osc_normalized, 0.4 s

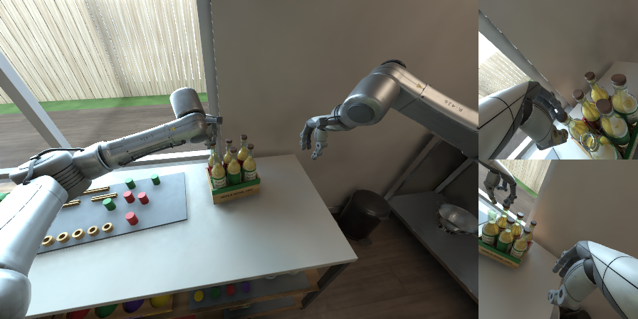R 604 -220 1132, 0 0 -100, 98 18 0, 35, tips 14 25 134, 26 76 136, 7 77 135, -11 44 71. L 729 120 1075, 4 -1 -100, -99 11 -4, 30, tips 15 -28 134, 26 -74 135, 6 -74 135, -11 -43 71. Base. Camera 141 1 1487, 76 1 -65, 1 -100 0

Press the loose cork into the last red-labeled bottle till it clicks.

[-0.002, -0.002, 0.001, 0.000, 0.000, 0.000, 0.33, 0.000, 0.000, 0.000, 0.000, 0.000, 0.000, 0.000, 0.000, 0.000, 0.000, 0.000, 0.000, -0.007, -0.003, -0.040, 0.000, 0.000, 0.000, 0.40, 0.000, 0.000, 0.000, 0.002, -0.007, 0.002, 0.005, -0.006, 0.001, 0.000, 0.000, 0.000, 0.000, 0.000, 0.000]
